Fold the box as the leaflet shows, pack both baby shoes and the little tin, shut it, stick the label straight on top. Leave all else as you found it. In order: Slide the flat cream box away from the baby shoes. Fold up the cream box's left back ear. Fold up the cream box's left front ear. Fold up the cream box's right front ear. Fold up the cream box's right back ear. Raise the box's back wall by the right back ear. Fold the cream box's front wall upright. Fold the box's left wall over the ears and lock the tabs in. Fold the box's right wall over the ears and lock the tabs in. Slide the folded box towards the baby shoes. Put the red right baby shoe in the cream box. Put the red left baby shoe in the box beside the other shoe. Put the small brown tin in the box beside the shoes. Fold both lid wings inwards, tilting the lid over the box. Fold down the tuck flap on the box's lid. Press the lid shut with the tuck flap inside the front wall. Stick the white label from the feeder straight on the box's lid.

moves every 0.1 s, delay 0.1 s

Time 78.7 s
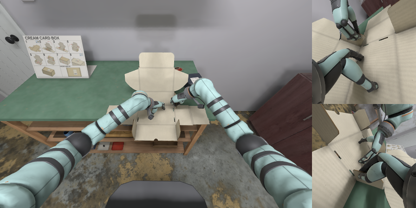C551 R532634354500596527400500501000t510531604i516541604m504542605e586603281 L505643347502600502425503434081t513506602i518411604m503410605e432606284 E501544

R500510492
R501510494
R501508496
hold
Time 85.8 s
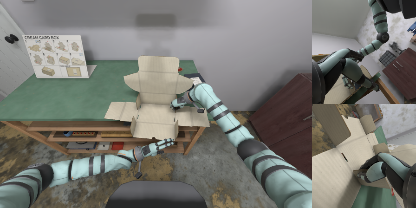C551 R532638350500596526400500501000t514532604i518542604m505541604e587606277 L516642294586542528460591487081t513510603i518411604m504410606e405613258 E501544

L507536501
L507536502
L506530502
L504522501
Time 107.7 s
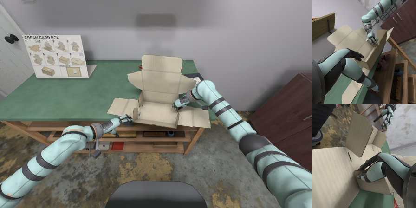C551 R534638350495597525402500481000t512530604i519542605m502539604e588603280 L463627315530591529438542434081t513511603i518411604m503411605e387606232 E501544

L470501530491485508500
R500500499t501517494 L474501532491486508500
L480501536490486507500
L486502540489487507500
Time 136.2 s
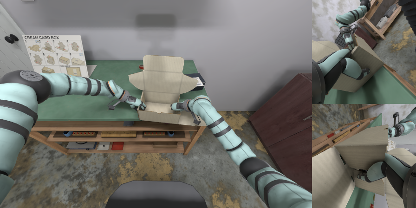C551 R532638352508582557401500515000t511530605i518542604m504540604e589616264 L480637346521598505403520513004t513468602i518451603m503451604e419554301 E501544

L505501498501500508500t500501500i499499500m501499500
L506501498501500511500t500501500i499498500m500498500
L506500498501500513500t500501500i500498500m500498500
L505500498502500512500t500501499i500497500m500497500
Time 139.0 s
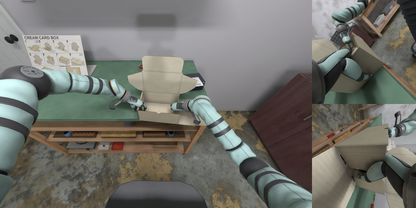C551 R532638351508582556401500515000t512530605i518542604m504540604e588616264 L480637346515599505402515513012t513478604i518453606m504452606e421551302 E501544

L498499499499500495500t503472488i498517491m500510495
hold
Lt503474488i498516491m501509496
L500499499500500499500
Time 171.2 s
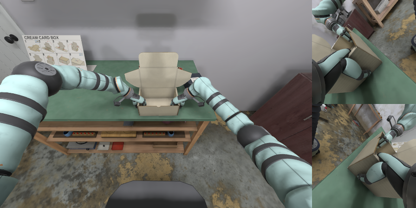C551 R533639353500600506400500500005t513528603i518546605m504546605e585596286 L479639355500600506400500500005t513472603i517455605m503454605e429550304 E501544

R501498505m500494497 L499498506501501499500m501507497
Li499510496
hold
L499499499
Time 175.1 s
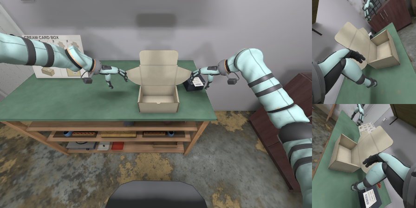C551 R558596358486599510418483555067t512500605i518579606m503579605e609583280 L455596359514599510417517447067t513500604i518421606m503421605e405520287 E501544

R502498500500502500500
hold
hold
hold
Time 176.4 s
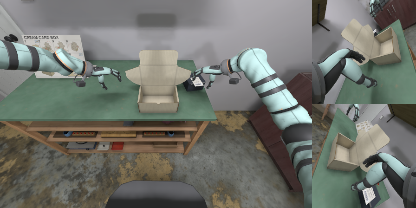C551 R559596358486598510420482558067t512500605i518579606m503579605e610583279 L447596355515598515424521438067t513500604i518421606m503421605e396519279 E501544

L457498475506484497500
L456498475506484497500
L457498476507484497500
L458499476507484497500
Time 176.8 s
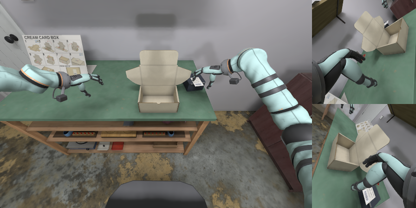C551 R559596358486598510420482558067t512500605i518579606m503579605e610583279 L428595346515595528443531424067t513500604i518421606m503421605e382522260 E501544

L457498475506484497500
L457499475506484496500
L458499475506484496500
L457497475506483497500e496510458
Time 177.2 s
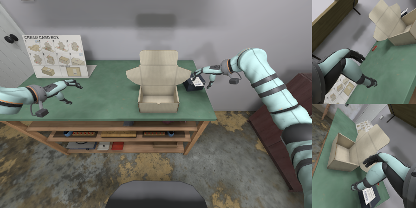C551 R559596358486598510420482558067t512500605i518579606m503579605e610583279 L409595336511591541465542416067t513500604i518421606m503421605e373531238 E501544

L458497476506483497500
L460498477506484497500
L463499478506486497500
L471499483505489498500
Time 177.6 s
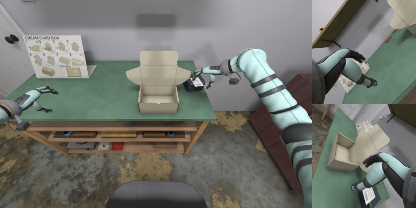C551 R559596358486598510420482558067t512500605i518579606m503579605e610583280 L389595326504586551490551415067t513500604i518421606m503421605e372537219 E501544

L481499489503492499500
L491498494
hold
hold
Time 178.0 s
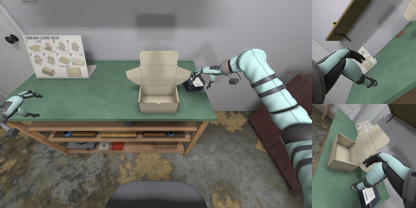C551 R559596359486598510420483558067t512500605i518579606m503579605e610583280 L380595321499583556501556417067t513500604i518421606m503421605e373541211 E501544

hold
hold
B499503496
B498507489
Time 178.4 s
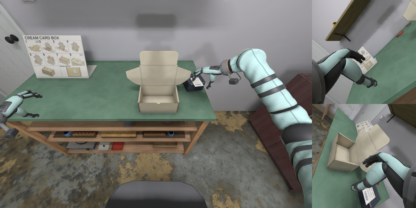C551 R559596359486598510420482558067t512500605i518579606m503579605e610583280 L380595321499583555501555417067t513500604i518421606m503421605e373541210 E501544

B497512481
B495517473
B493523465
B493527459
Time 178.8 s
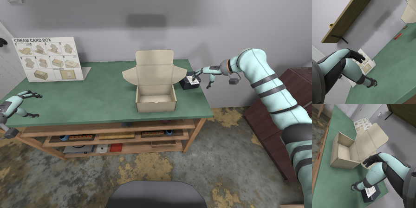C551 R559596358486598510420482558067t512500605i518579606m503579605e610583281 L380595321499583555501555417067t513500604i518421606m503421605e373541209 E501544

B492531452
B491535446
B490539440
B489543435
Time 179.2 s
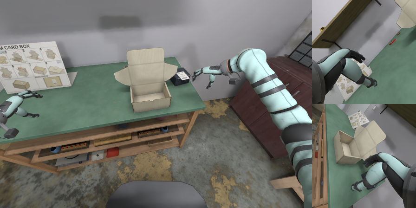C551 R559596359486598510420482558067t512500605i518579606m503579605e610583283 L380595321499583555501555417067t513500604i518421606m503421605e375541208 E501544

B489546430
B489548427
B488550424
B488552421
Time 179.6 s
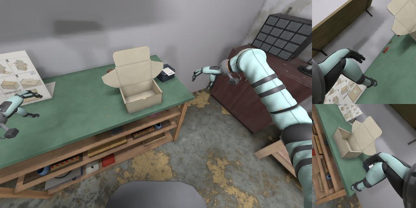C551 R559596359486598510420482558067t512500605i518579606m503579605e611583284 L380595321499583555501555417067t513500604i518421606m503421605e375541208 E501544

B488553419
B488553419
B488553419
B488552420
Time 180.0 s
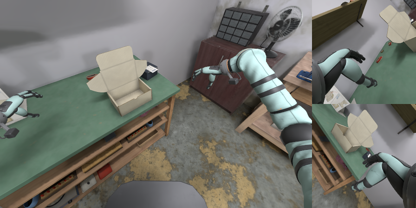C551 R559596359486598510420482558067t512500605i518579606m503579605e610583280 L380595321499583555501555417067t513500604i518421606m503421605e373541211 E501544

B488552421
B488550424
B489548427
B489546430
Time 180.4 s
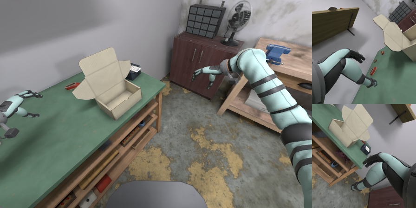C551 R559596359486598510420482558067t512500605i518579606m503579605e611583284 L380595321499583555501555417067t513500604i518421606m503421605e376541209 E501544

B490543434
B491539439
B491535446
B492531452
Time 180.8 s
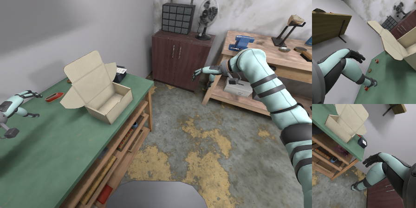C551 R559596359486598510420483558067t512500605i518579606m503579605e611583283 L380595321499583555501555417067t513500604i518421606m503421605e375541209 E501544

B493527458
B494522466
B495518473
L502498499 B496513480
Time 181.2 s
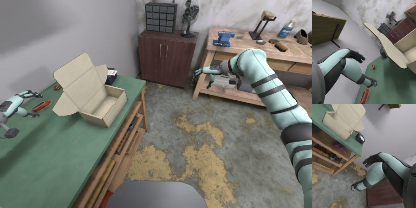C551 R559596359486598510420483558067t512500605i518579606m503579605e611583281 L380595321499583555501555417067t513500604i518421606m503421605e374541210 E501544

B498508488
hold
hold
hold
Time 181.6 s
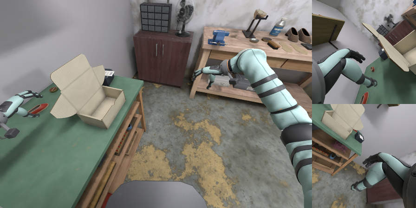C551 R559596359486598510420483558067t512500605i518579606m503579605e611583280 L380595321499583555501555417067t513500604i518421606m503421605e373541211 E501544

hold
hold
hold
hold
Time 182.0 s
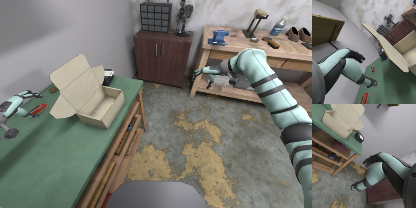C551 R559596359486598510420482558067t512500605i518579606m503579605e610583280 L380595321499583555501555417067t513500604i518421606m503421605e373541211 E501544

hold
hold
R501502499 L501501499
R501510499e506503501 L501509499e500513500
R500518499e510508502 L500517500e501524500
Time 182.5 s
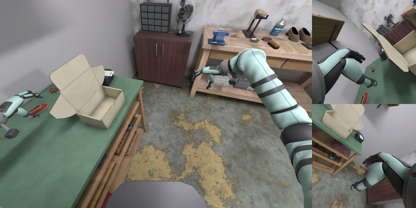C551 R559597359486598510420483558067t512500605i518579606m503579605e610583279 L380596321499583555501555417067t513500604i518421606m503421605e373541211 E501544

R500525500499500500500e509515503 L500524500499500500500e502531500
R501523501e508516503 L501523500e502530499
R501521500e508516502 L501520500e503528499
R501517498e508515502 L500517498e503525498
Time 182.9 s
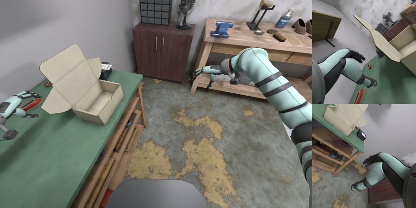C553 R559598354486599509420483558067t512500605i518579606m503579605e614579275 L380596316499584554501554416067t513500604i518421606m503421605e373544205 E501544

R501515497e508514502 L501516498e503525498
R501511498e508511503 L501512498501500500500e504522498
R500504498501500500500e508506504 L500504498e504514497
R500498498e505501502 L500499498501500500500
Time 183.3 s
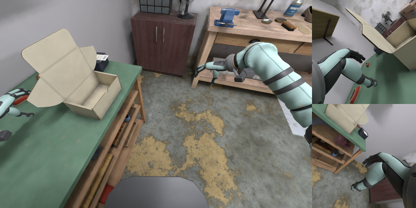C555 R559595348486599510420483558067t512500605i518579606m503579605e618574271 L380593311499584555501555416067t513500604i518421606m503421605e375544199 E501544

Re501498501
hold
hold
L499498500
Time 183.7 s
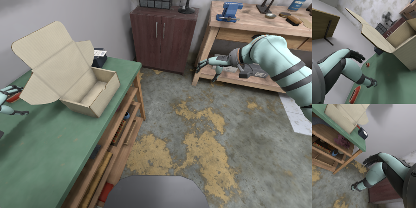C556 R559591346486599510420483558067t512500605i518579606m503579605e620571269 L380590309499583556501556417067t513500604i518421606m503421605e376543196 E501544

L494496505499497498500
L486494508498492497500
L477492512497488495500
L471490516497485494500
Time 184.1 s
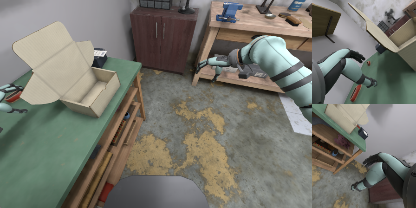C556 R559591347486599510420483558067t512500605i518579606m503579605e619571269 L376589311498584554507554416067t513500604i518421606m503421605e375540198 E501544

L468491518497484493500
L467493518497483493500
L467496519497482493500
L467499519496482493500
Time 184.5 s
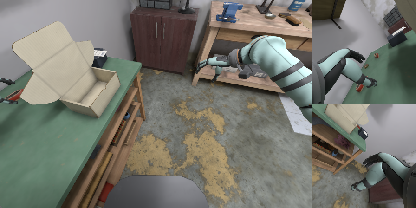C556 R559591346486599510420483558067t512500605i518579606m503579605e620571269 L362586318496587549532548418067t513500604i518421606m503421605e373533209 E501544

L467502518496483493500
L468505518497483494500
L467507518497483494500
L467510518496483493500
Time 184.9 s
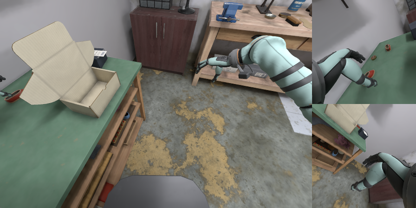C556 R559591346486599510420483558067t512500605i518579606m503579605e620571269 L346589328494591542560537429067t513500604i518421606m503421605e372530227 E501544

L467514518496483493500
L467517518496483494500
L467520518496483494500
L468521516497483494500e513512551
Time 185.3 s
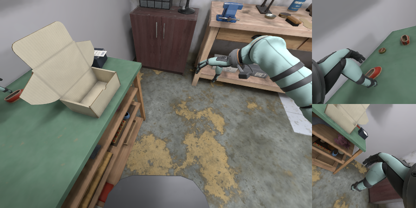C556 R559591346486599510420483558067t512500605i518579606m503579605e620571269 L333595335495593535578526443067t513500604i518421606m503421605e373531240 E501544

L475516513498487496500
L484509509498491498500
L492504504
hold
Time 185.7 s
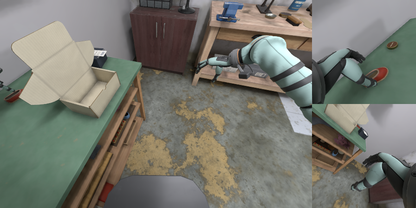C556 R559591346486599510420483558067t512500605i518579606m503579605e620571268 L322603341496595531589517458067t513500604i518421606m503421605e378536257 E501544

hold
L500498498
hold
L501499499500499500500
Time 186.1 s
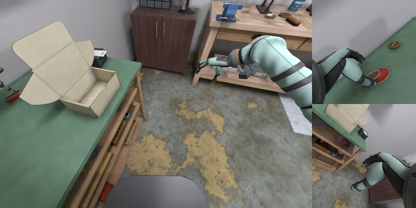C556 R559591346486599510420483558067t512500605i518579606m503579605e620571269 L321604341495595530590517459067t513500604i518421606m503421605e378537259 E501544

L501504500500498500500
L500509501500496500500
L500515502500495500500
L500519502500495500500
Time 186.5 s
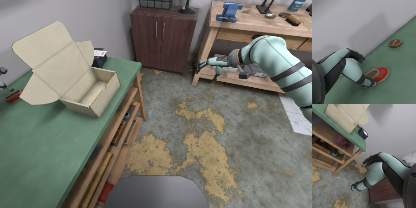C556 R559591346486599510420483558067t512500605i518579606m503579605e620571269 L321607342494595530591517463067t513500604i518421606m503421605e379539261 E501544

L500519501
L500516499
L501513498
L502510498501499501500
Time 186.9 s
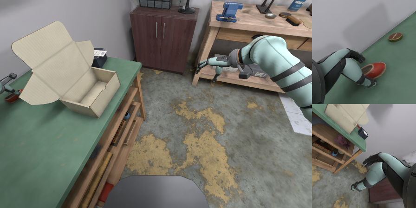C556 R559591346486599510420483558067t512500605i518579606m503579605e620571269 L320616343494595530593517466067t513500604i518421606m503421605e381544265 E501544

L502505498
L501500499500500500500
hold
L501499499t499501500
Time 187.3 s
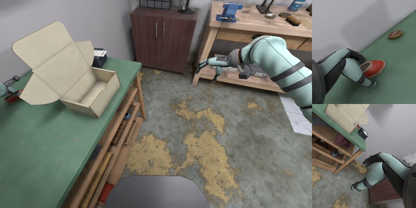C556 R559591346486599510420483558067t512500605i518579606m503579605e620571269 L320618343493595530593517467066t513500604i518421606m503421605e381547266 E501544

Lt500497500i500502500m500503500
Lt500495500i500504500m500505500
Lm500505500
Lt500495500i500504500m500505500
Lt499495500i500504500m500505500
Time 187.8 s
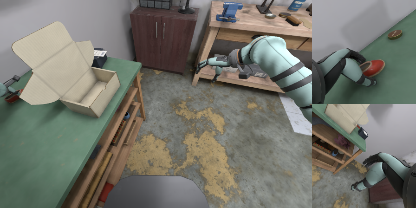C556 R559591346486599510420483558067t512500605i518579606m503579605e620571269 L320618343493595530593517467060t513497604i518424606m503425605e381547266 E501544

Lt499495500i500504500m500505500
Lt499495500i500504500m500505500
Lt500495500i500504500m500505500
Lt500495500i500504500m500505500
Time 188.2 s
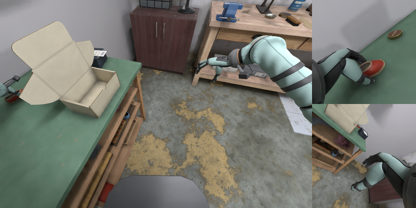C556 R559591346486599510420483558067t512500605i518579606m503579605e620571269 L320618343493595530593517467050t513492604i518429606m504431605e381547266 E501544

Lt500495500i500505500m500505500
Lt500496500i500505500m500505500
Lt500496500i500505500m500505500
Lt500496500i500506500m500505500
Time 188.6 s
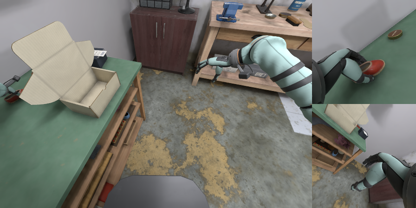C556 R559591346486599510420483558067t512500605i518579606m503579605e620571269 L320618343493595530593517467039t513487604i518434606m504437605e381547266 E501544

Lt500496500i500506500m500502500
Lt500501500i500506500m500499500
Li500506500
Lt500496499i500503499m500502499
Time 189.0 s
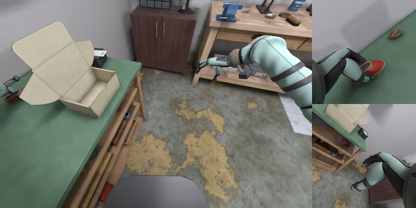C556 R559591346486599510420483558067t512500605i518579606m503579605e620571269 L320618343493595530593517467034t513486605i518440606m504439606e381547266 E501544

Lt500490499i500504499m500504499
Lt501486498i500505498m500505499
hold
Li499507498m500505499
